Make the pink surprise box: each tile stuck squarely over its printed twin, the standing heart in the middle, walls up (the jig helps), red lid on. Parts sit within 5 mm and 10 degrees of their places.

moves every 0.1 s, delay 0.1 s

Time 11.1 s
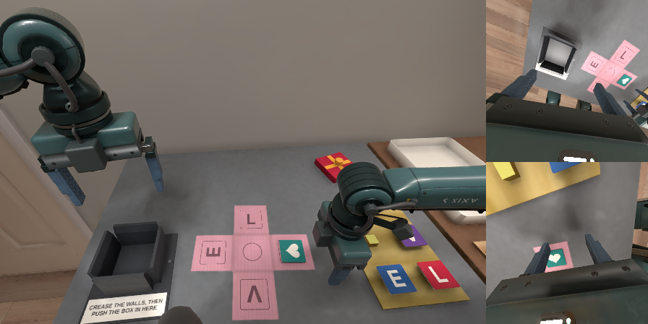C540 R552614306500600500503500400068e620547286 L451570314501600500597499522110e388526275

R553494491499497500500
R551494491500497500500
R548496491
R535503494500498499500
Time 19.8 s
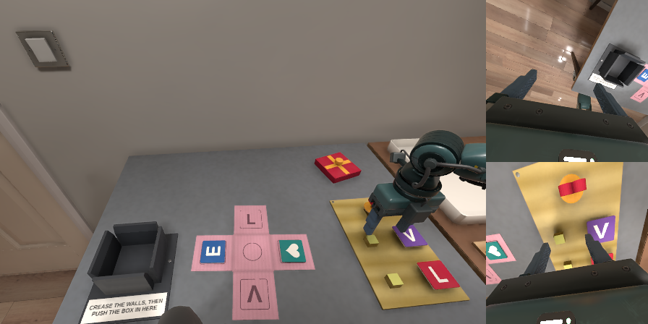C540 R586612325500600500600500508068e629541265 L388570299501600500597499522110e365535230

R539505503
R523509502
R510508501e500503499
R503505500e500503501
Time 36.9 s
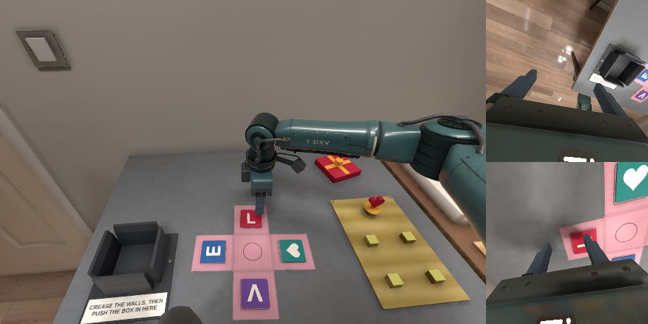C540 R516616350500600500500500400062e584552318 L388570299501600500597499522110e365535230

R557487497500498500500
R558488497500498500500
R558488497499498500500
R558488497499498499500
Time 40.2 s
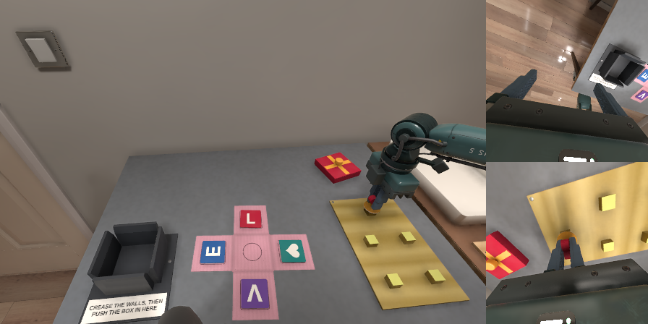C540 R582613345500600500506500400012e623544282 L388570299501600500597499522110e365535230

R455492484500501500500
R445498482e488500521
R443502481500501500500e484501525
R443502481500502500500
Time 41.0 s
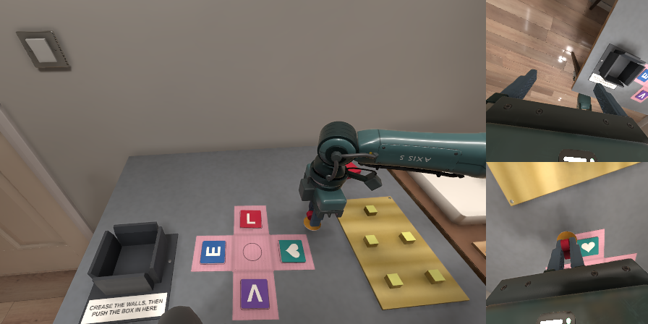C540 R535613329501600500502500400012e605549305 L388570299501600500597499522110e365535230

R444503481
R445504482500501501500e454508527
R448506483e453507523
R464511488500501500500
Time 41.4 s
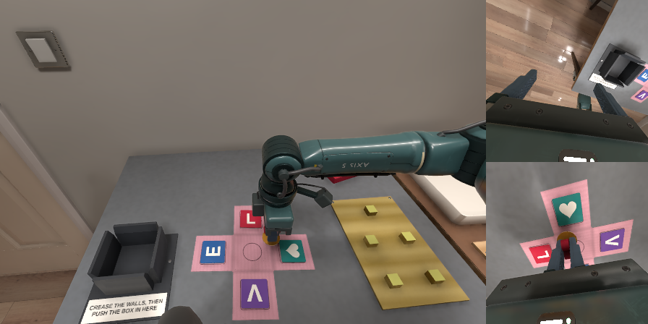C540 R510615321500600500501500400012e585553317 L388570299501600500597499522110e365535230

R482516493
R493513497
hold
R500501500
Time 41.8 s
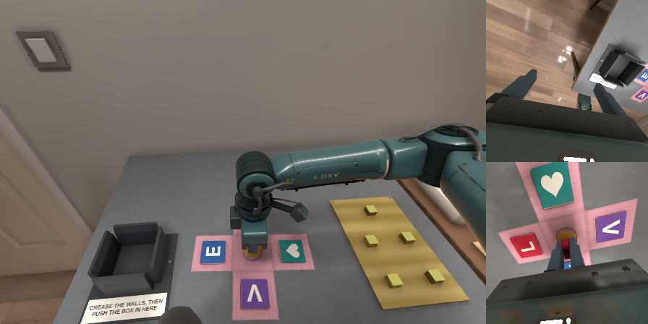C540 R505620319500600500500500400012e579556319 L388570299501600500597499522110e365535230

R501501501
hold
hold
hold
R501503500
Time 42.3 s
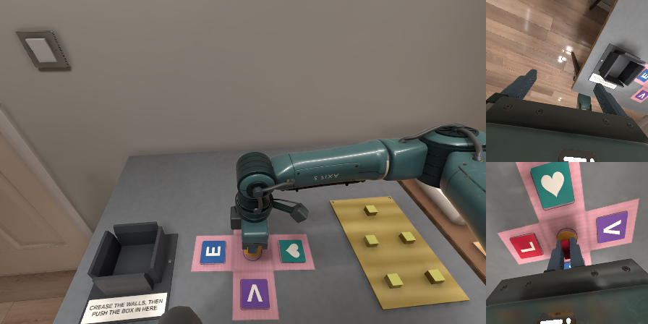C540 R505620319500600500500500400012e580556319 L388570299501600500597499522110e365535230

R501507500
R501508500
R500508500
hold
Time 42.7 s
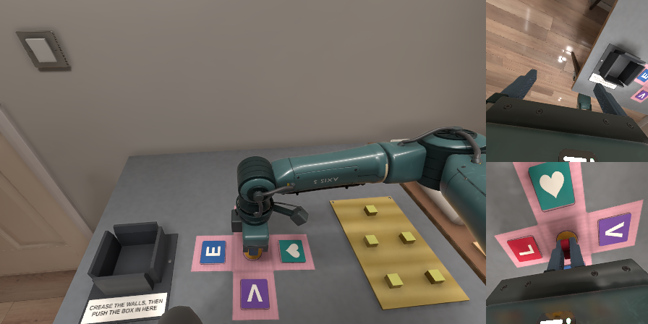C540 R505623320500600501500501400012e580557319 L388570299501600500597499522110e365535230

hold
hold
R500494500
R500481500
R500463501
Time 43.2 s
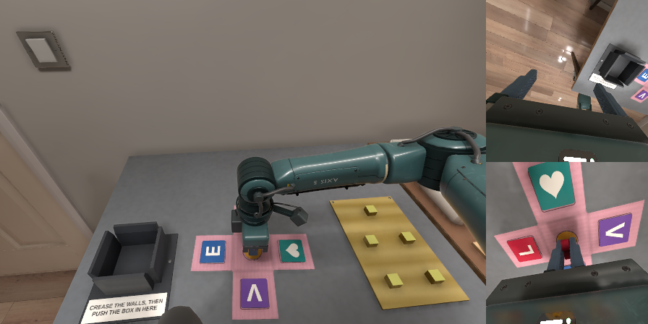C540 R505620320500600500500500400012e580556319 L388570299501600500597499522110e365535230

R498452500
R484455498
R468465496500499500500
R454482495500498500500
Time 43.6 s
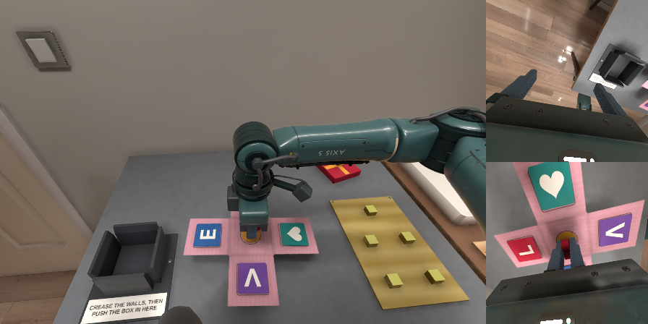C540 R500602319500600500500500400012e573548322 L388570299501600500597499522110e365535230

R446495494500498500500
R443501493500498500500e442496505
R442502493501498501500e443497500
R441502493501498501500
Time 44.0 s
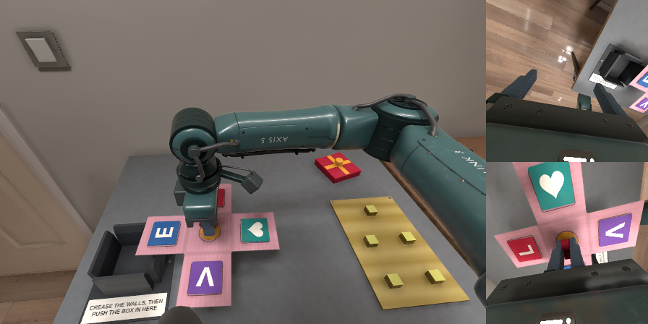C540 R477599316501600499503499400012e548546325 L388570299501600500597499522110e365535230

R442502493500498501500
R444502494500497501500
R447503494
R460506496501499501500
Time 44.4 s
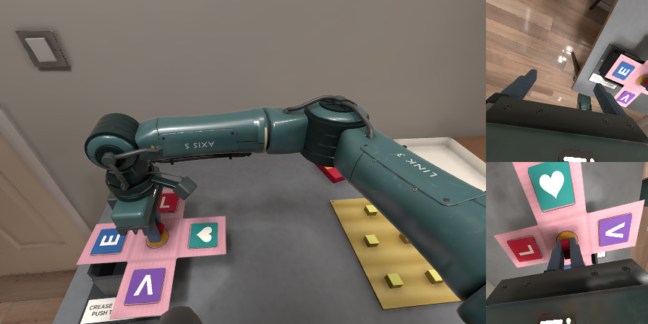C540 R452599314500600499507499400012e524546319 L388570299501600500597499522110e365535230

R474508498501499501500
R488506500
R497504500
R500502500
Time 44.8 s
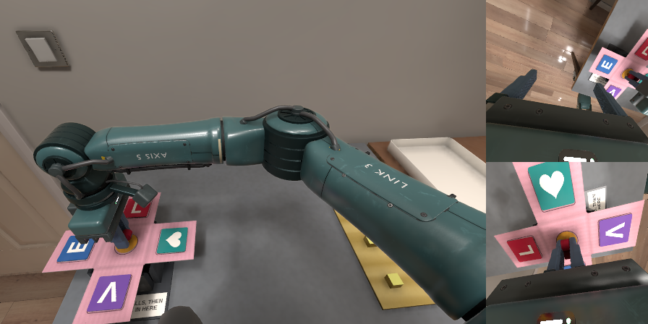C540 R442602313500600500508500400012e517547316 L388570299501600500597499522110e365535230

hold
hold
R500504500
R500508500
R500511500
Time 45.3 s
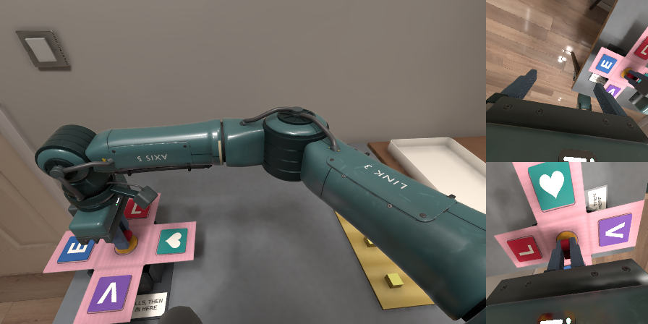C540 R442603313500600500508500400012e517548316 L388570299501600500597499522110e365535230

R500512500
R500516500
R500522500
R501527500
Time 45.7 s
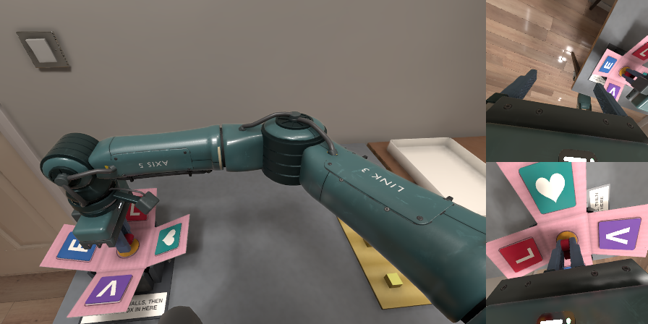C540 R442607313499600500508500400012e517551315 L388570299501600500597499522110e365535230

R501527500
R501525500
R500521500
R500515500
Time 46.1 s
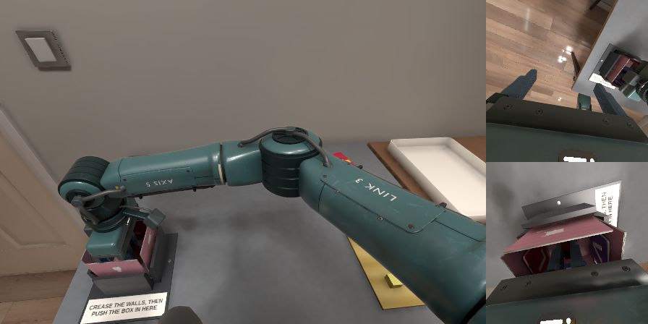C540 R442619312500600500508500400012e517556314 L388570299501600500597499522110e365535230

R500510500
hold
R501504500
hold
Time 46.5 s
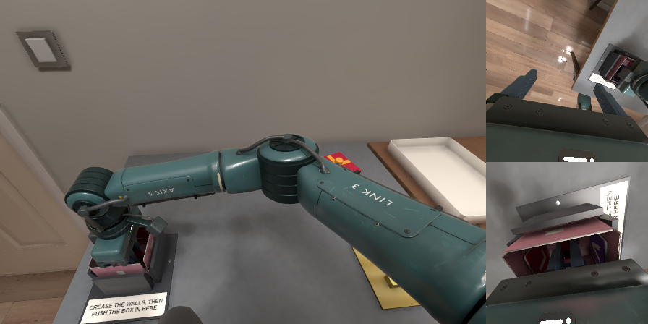C540 R442621313499600500508500400012e517557314 L388570299501600500597499522110e365535230

hold
R501504500499500499514
hold
hold
hold
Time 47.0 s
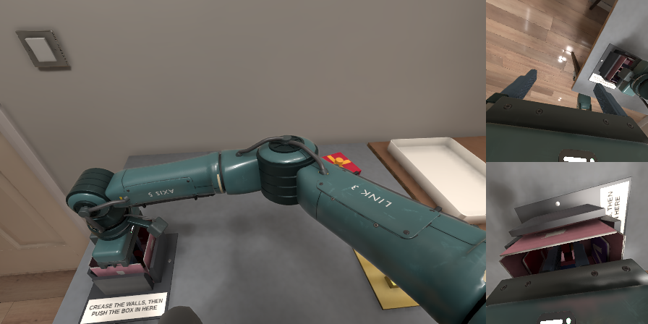C540 R442622313500600500508500400026e517557313 L388570299501600500597499522110e365535230

R500497500
R500489500
R500477500
R500461500
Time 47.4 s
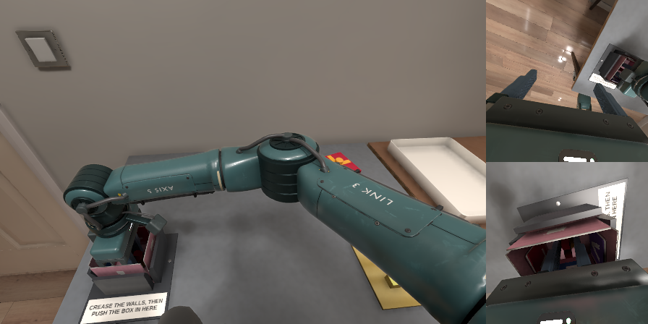C540 R442617312500600499508499400026e517554314 L388570299501600500597499522110e365535230

R501449502
R507446505500499500500
R517453510
R533474518500498500500
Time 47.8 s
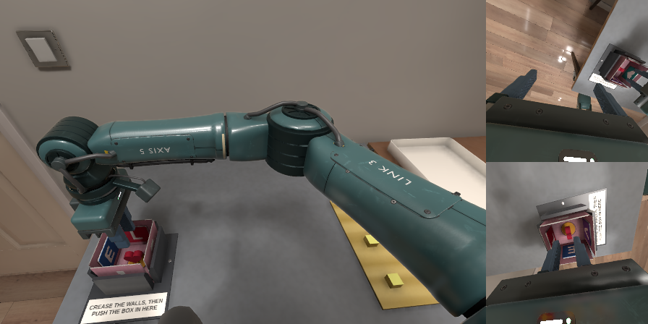C540 R448593316500600500509500400026e521543318 L388570299501600500597499522110e365535230

R546495526500498500520
R551505529500498500500
R552507529500497499500
R552507529499497499500
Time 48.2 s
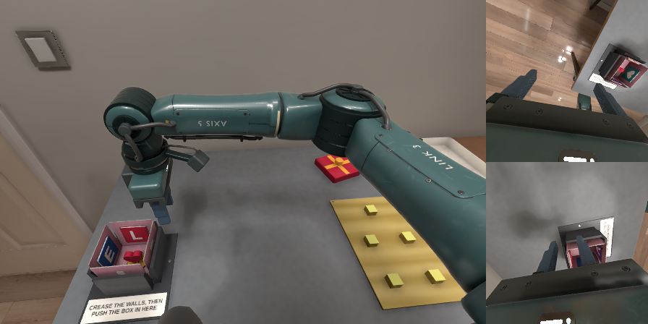C540 R467594327500600500512500401045e543543324 L388570299501600500597499522110e365535230

R552507530499498500500
R552507530500498500500
R552507529500497499500
R551506529500497499500
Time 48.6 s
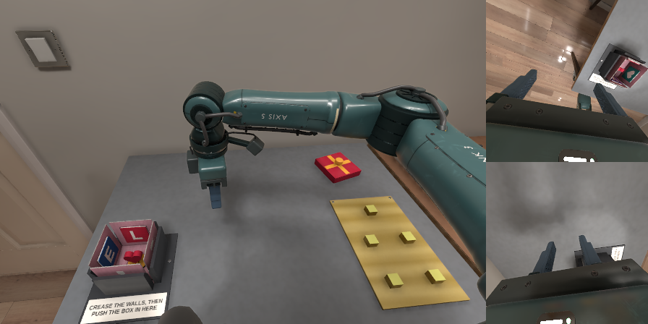C540 R491597339500600500516500401046e564545324 L388570299501600500597499522110e365535230

R551506530500497500500
R552506530500498500500
R552506529500498500500
R551506529500497499500
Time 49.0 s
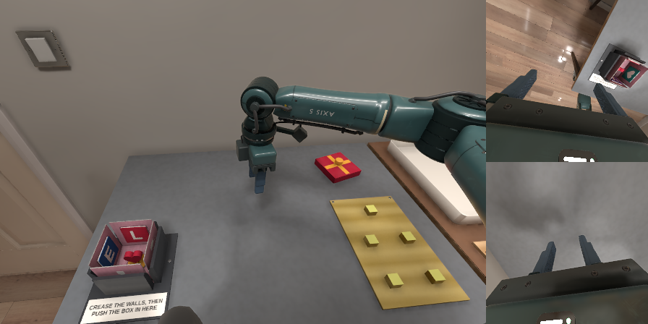C540 R517600354499600500521500402046e582546319 L388570299501600500597499522110e365535230

R551507530500497499500
R552507530500498500500
R552506529500498500500
R551506529501497500500
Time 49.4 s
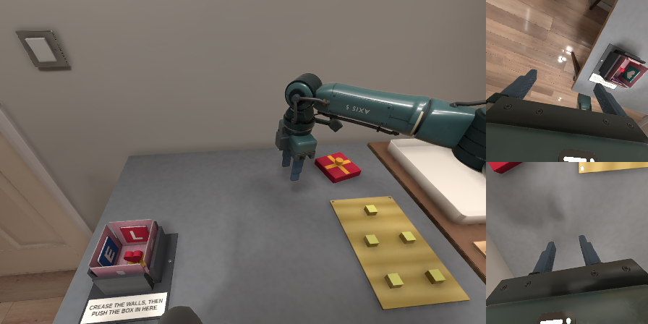C540 R540603367500600499524499403046e592546314 L388570299501600500597499522110e365535230

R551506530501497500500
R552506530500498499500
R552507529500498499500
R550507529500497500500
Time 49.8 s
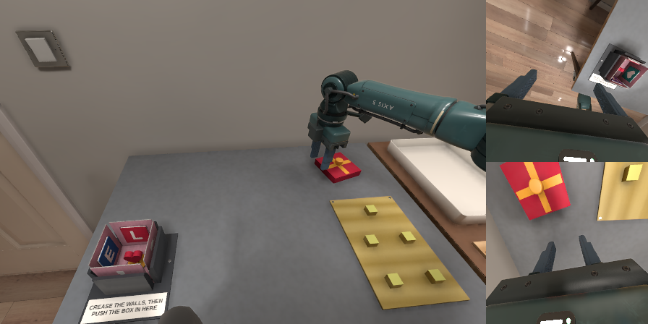C540 R560606378500600499527499404046e596547312 L388570299501600500597499522110e365535230

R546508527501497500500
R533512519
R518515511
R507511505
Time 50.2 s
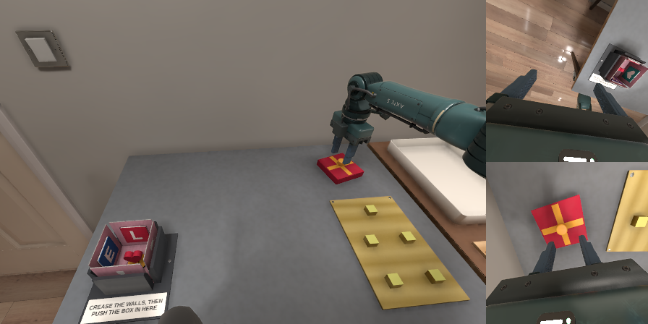C540 R576611386500600500530500405046e593549313 L388570299501600500597499522110e365535230

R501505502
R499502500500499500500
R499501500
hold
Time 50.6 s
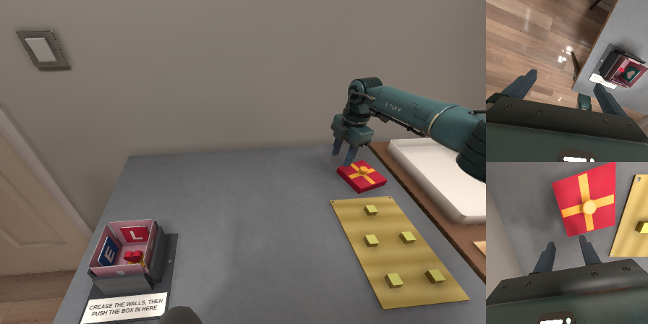C540 R576612387500600500531500405046e593550314 L388570299501600500597499522110e365535230

hold
R506499497
R514498494500499500500
R523498490500498500500
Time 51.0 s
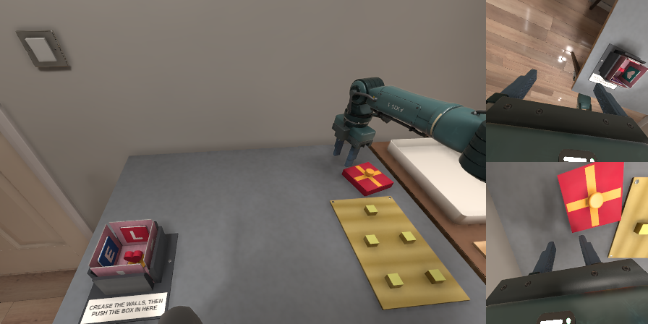C540 R579612385500600500531500405046e595549312 L388570299501600500597499522110e365535230

R528497487500497500500
R525497489500497500500
R517498492
R508501496
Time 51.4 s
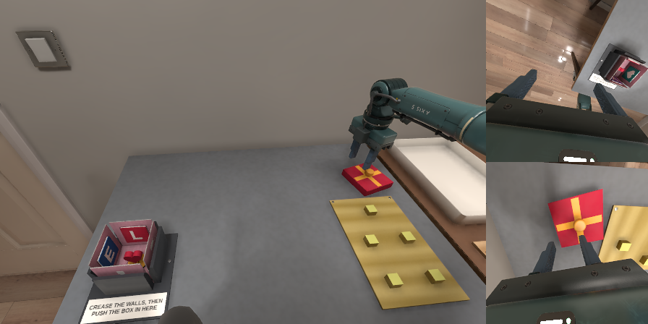C540 R590611380500600500535500406046e603549307 L388570299501600500597499522110e365535230

R503502499
hold
R500501500
hold
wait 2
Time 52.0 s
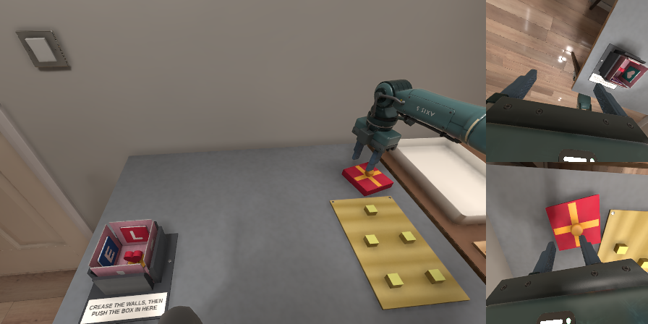C540 R590612380500600500535500406046e603549307 L388570299501600500597499522110e365535230

R505500496
R511499492
R513498491
R511499491
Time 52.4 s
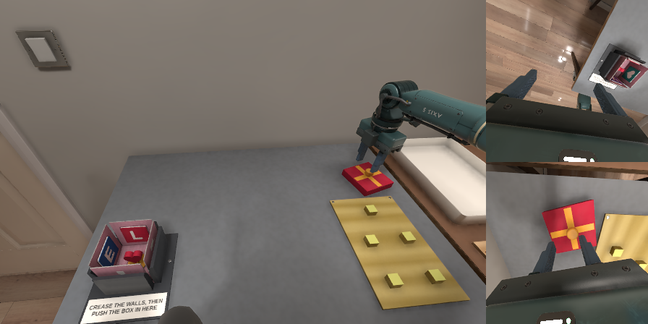C540 R593611378500600500535500406046e606548304 L388570299501600500597499522110e365535230

R507501494
hold
R500501501
hold
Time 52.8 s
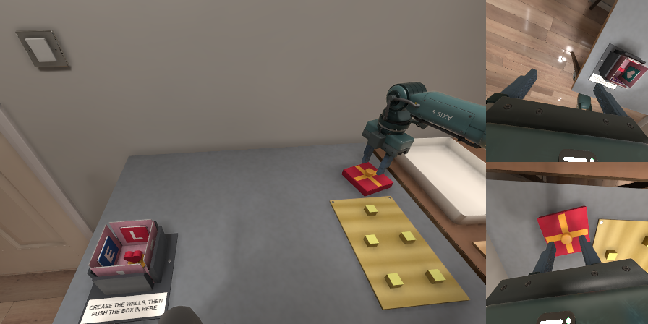C540 R595612376500600500535500406046e608548302 L388570299501600500597499522110e365535230

hold
hold
R500508500
R500515500500500500490
R500517500
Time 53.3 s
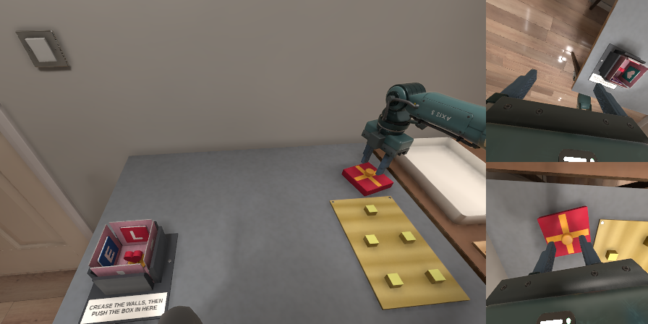C540 R595614376500600500535500406046e607549303 L388570299501600500597499522110e365535230

R500514500
R500508500
R500503500
hold
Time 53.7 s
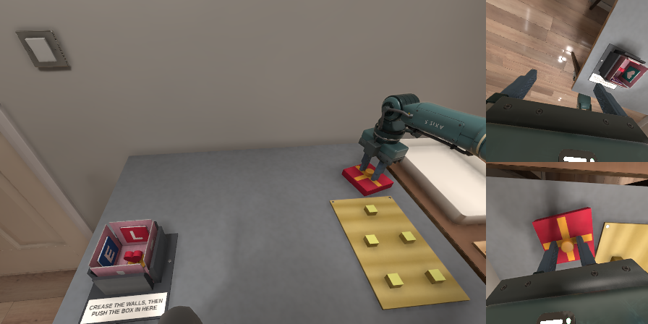C540 R595619376500600500535500406036e606551303 L388570299501600500597499522110e365535230

hold
R500500500500500500479
hold
hold
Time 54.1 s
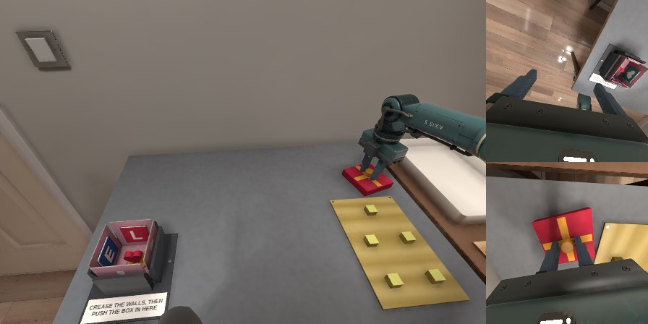C540 R595619376500600500535500406023e606551303 L388570299501600500597499522110e365535230

hold
hold
hold
R500500500500500500490
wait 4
R498491499
R493481497500501500500
R478477491499502500500
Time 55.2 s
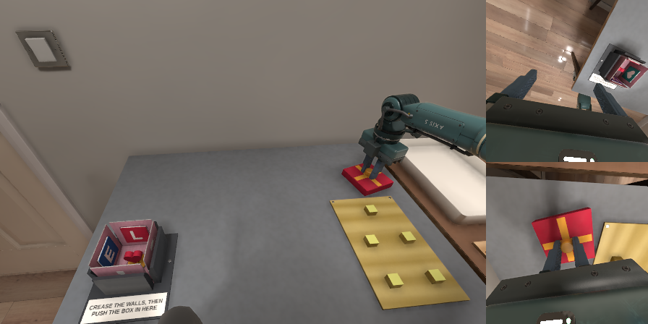C540 R594616376500600500535500406022e607550302 L388570299501600500597499522110e365535230

R463479485499502500500e505489496
R453484480499502500500
R449489478498503501500
R448491478498503502500
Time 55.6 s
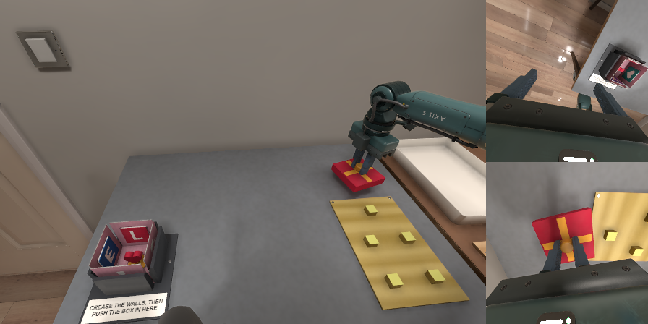C540 R578608369500600499531499405022e609547302 L388570299501600500597499522110e365535230

R447491478498503501500
R447490477498503501500
R448490478498502501500
R448490478498502501500
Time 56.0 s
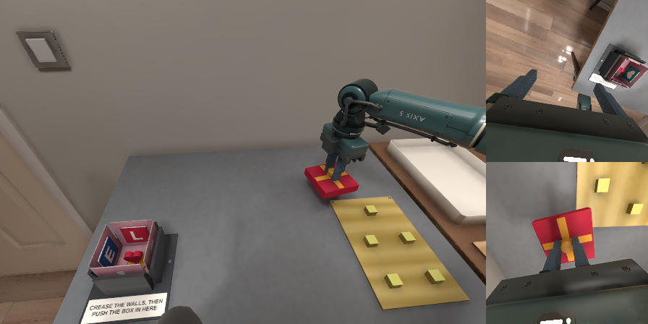C540 R551604358498600496527497404022e604547306 L388570299501600500597499522110e365535230

R447491478498503501500e481497515
R448491478498503501500e478497516
R448490478499503501500e474498517
R448490478499503501500e471499517
